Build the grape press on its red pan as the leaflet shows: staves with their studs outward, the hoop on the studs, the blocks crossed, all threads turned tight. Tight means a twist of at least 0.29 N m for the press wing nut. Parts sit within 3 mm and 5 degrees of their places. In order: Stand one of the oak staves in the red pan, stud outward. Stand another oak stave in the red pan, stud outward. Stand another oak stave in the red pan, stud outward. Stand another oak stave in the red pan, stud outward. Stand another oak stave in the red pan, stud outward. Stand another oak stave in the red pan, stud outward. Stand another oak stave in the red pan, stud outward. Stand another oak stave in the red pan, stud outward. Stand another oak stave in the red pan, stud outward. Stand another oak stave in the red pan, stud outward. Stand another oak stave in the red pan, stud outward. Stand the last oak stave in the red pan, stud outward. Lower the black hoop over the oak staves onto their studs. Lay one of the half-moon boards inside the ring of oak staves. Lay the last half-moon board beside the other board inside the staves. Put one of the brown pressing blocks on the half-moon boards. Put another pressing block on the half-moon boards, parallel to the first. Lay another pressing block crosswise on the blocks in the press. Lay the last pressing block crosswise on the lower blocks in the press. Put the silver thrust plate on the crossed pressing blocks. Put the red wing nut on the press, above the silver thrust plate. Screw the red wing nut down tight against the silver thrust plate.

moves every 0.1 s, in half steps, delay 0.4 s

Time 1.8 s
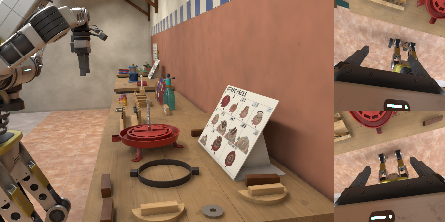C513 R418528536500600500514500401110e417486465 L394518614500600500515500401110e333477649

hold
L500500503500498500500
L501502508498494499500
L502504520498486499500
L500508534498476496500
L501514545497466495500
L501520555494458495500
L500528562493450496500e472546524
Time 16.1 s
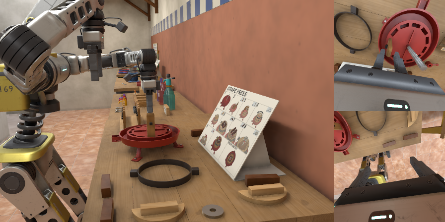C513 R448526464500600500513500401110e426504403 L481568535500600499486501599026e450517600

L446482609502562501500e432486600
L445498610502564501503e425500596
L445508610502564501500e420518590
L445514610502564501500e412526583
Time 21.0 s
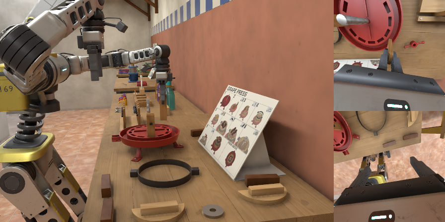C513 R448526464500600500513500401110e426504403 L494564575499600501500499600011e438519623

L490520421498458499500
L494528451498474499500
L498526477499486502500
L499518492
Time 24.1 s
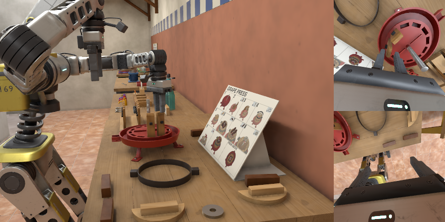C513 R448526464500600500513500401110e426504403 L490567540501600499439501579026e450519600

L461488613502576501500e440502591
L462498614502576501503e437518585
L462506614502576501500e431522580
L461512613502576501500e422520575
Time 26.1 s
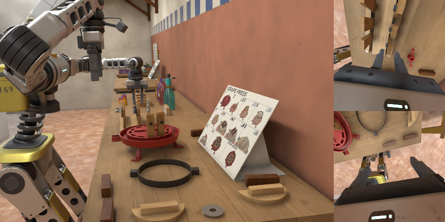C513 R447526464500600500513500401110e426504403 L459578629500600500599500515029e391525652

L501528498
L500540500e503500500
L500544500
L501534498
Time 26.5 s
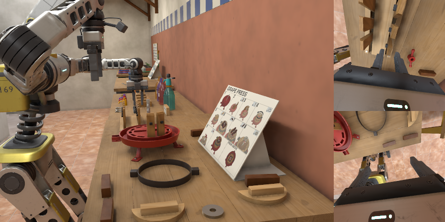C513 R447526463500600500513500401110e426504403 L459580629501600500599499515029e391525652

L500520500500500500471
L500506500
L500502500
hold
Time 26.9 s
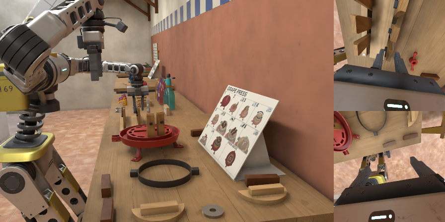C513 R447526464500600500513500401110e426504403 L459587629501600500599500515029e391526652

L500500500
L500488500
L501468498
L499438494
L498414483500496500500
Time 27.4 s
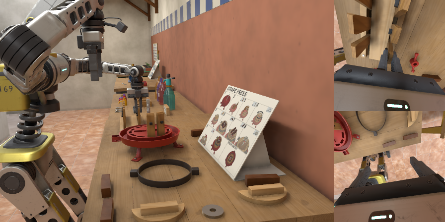C513 R447526463500600500513500401110e426504403 L459590629500600500599500515011e391526652

L494406454500484500500
L490416421499474502500
L488440396500468503500
L486464382499464502500
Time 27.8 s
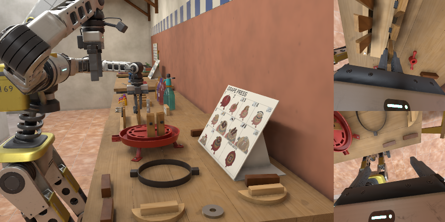C513 R448526464500600500513500401110e426504403 L459583628501600500599499515011e391525652

L487482375500460500500e569486477
L490490372500458500500e581484468
L500496372499458502500e595490454
L510498373497458500500e600488440
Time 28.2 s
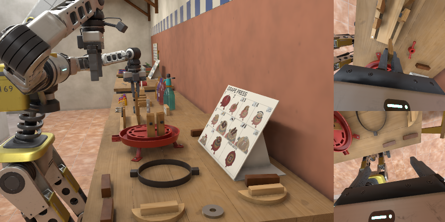C513 R447526464500600500513500401110e426504403 L458565613500600500595500531011e397522650

L520496373498458499500e601488428
L528494375500458500500e600490414
L536494376498460499500e592486402
L540502380498460499500e576486402
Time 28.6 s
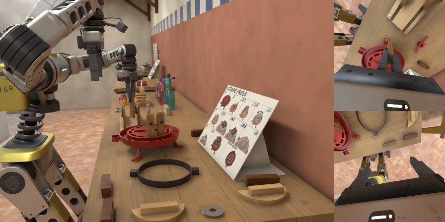C513 R447526464500600500513500401110e426504403 L456563589500600501584499555011e415519643

L540506390498462499500e562490403
L535514404498466499500
L526526431498476499500
L516532459498486499500
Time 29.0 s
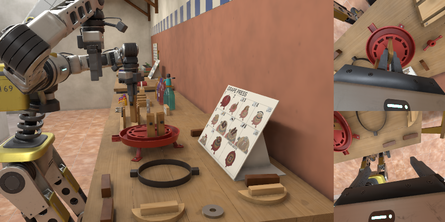C513 R447526464500600500513500401110e426504403 L462562559500600501561500580011e436517625

L510526482498492499500
L504518495
L502510501500500500500
hold
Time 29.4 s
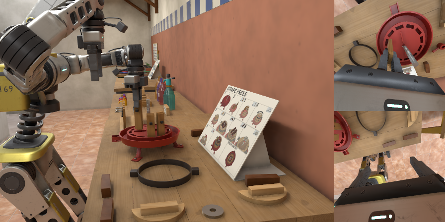C513 R448526463500600500513500401110e426504403 L469565538500600500540500592011e447516607

hold
L500500500
L500502500
L499510502
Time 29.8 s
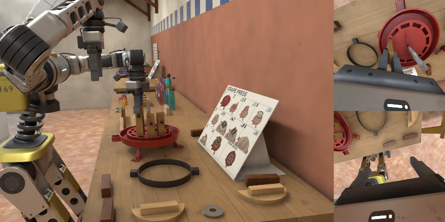C513 R448526464500600500513500401110e426504403 L470569536501600500537500593011e448518605

L500520503
L500530503499500502500
L500532500
L500526500
L500516500
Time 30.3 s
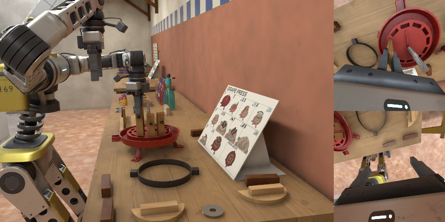C513 R447526463500600500513500401110e426504403 L470570536500600500537500593011e448519605

L500508500
hold
hold
L500502500500500500515
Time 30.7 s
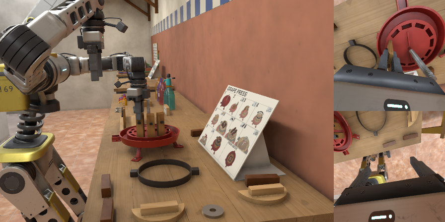C513 R448526463500600500513500401110e426504403 L470576536500600499537501593011e448522605

hold
hold
hold
L500492500
L500480500
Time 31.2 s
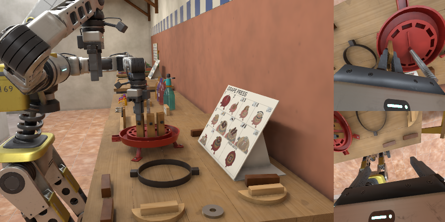C513 R447526464500600500513500401110e426504403 L470577536500600499537501593025e448522605

L500460500
L500438500
L497432510500504500500
L490442528500510500500
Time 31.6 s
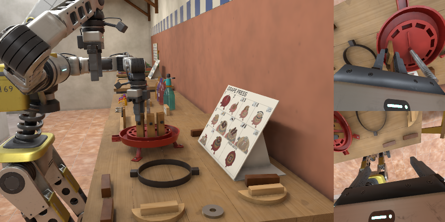C513 R447526464500600500513500401110e426504403 L470577536500600499537501593026e448522605

L481462557500518500500
L472482586502528501500
L466500607502534501500
L462512614500538500500
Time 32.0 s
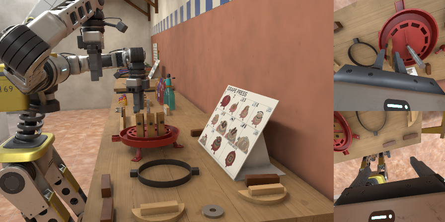C513 R448526463500600500513500401110e426504403 L470565537500600499538501592026e448517606

L462518614500538500503
L462520614502538501500
L462520614502540501500
L462518614500540500500
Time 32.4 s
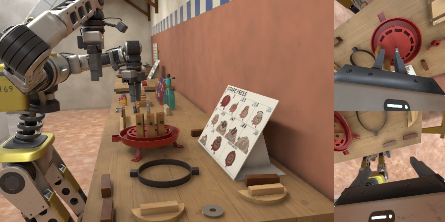C513 R448526463500600500513500401110e426504403 L464560554500600500555500584026e439516621

L461518616500538500500
L461520616503538500500
L462520614503538500500
L462522611502538501500
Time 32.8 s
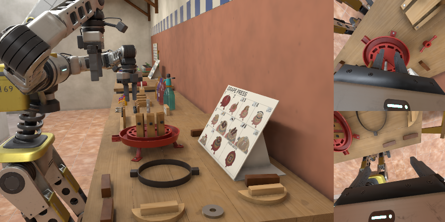C513 R448526463500600500513500401110e426504403 L456564578500600500577500564029e420520640

L464526606502536501500
L470532592500532500500
L477534572500524500500
L486536545502516501500
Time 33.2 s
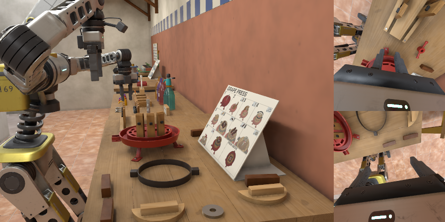C513 R447526464500600500513500401110e426504403 L448568600501600500590500543029e394523651

L492530522502510501500
L498522509
L499512502
hold
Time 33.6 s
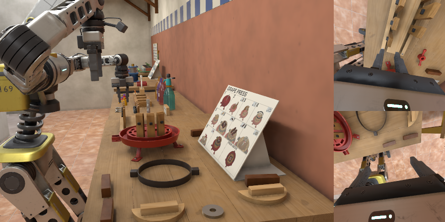C513 R447526464500600500513500401110e426504403 L440575623500600499598500518029e374522653

hold
hold
L500514500
L500528500
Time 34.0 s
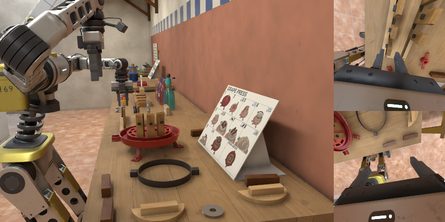C513 R447526464500600500513500401110e426504403 L439580626500600500599500514029e372522653

L501540498500498500500
L501542498
L501532498
L500518500501500498471
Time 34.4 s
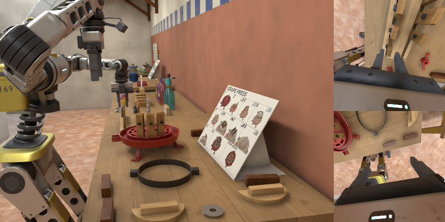C513 R447526463500600500513500401110e426504403 L439582626500600500599500514029e372523653

L500508500
hold
hold
L500500500
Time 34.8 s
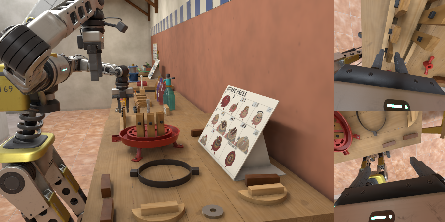C513 R448526464500600500513500401110e426504403 L440589626500600500599500515029e373523653

L500488500
L503468500
L507436495498494499500
L515410489498486499500
L536408470500464500500
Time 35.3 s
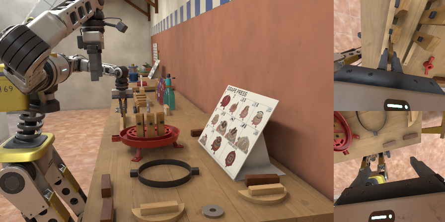C513 R448526464500600500513500401110e426504403 L439589626500600501599500515011e373523653

Re500500500 L558420449500444503500e589494499
L572444438500430500500
L577464436500426500500
L575484435500424500500
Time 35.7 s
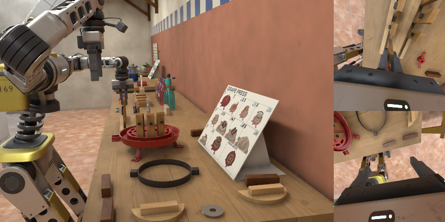C513 R447526464500600500513500401110e426504403 L442574624501600500597499523011e374523653

L573490434500424500500
L570494431500424497500
L566496430500424497500
L561498426500424500500
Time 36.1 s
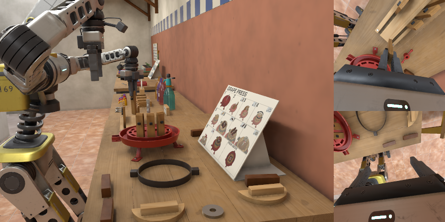C513 R447526463500600500513500401110e426504403 L457564611500600500573500568011e395521651

L557498422500424500500e575486448
L552496419501424498500e571486442
L549494416500424497500
L546496413498424499500
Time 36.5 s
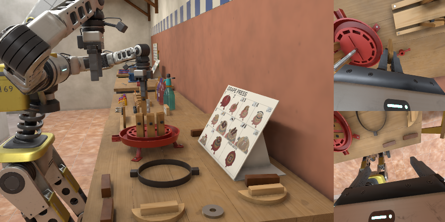C513 R447526464500600500513500401110e426504403 L472563596500600500525500597011e416521643

L543498414498424499500
L542498412500424500500
L540500411500426500500
L536508416500430500500
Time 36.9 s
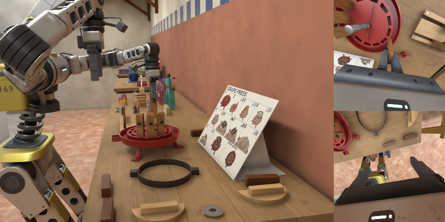C513 R447526464500600500513500401110e426504403 L483562578500600501469499595011e432518630

L533516423500436497500
L525524442500452497500
L515530463498468499500
L507526482500484500500
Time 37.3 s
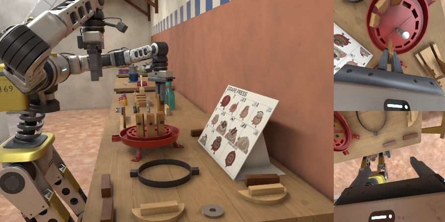C513 R448526463500600500513500401110e426504403 L492562559499600500424499565011e444517614

L502518494
hold
L500502500
L500500500
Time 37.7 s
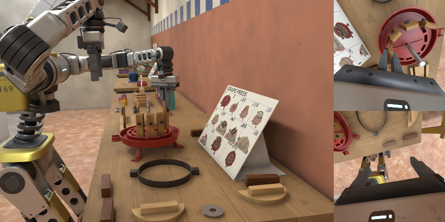C513 R448526463500600500513500401110e426504403 L497566549500600500408500539011e449519602

hold
L500502500
L500510500497500500500
L500522500
L500530500498500499500
L500532500
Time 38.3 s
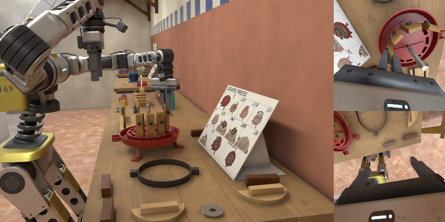C513 R448526464500600500513500401110e426504403 L497569548500600500407500537011e449520601

L500524500
L500516500
hold
hold
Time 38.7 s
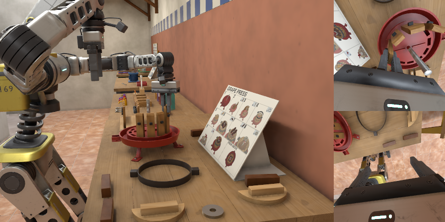C513 R448526464500600500513500401110e426504403 L497572548500600499407500537011e449522602

hold
L500502500500500500515
hold
hold
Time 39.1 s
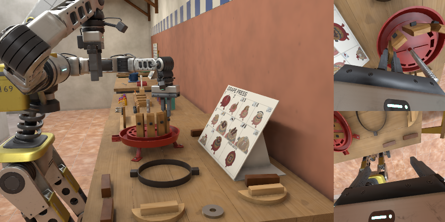C513 R447526464500600500513500401110e426504403 L497577548500600499407501537011e449524602

hold
L500492500
L500480500
L499462502500502500500
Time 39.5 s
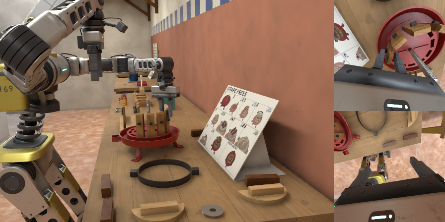C513 R448526464500600500513500401110e426504403 L497577548500600499407501537026e449524602

L499446504500504500500
L493442520500516500500
L480456546500536500500
L471476569500552500500
L466490581500564500500
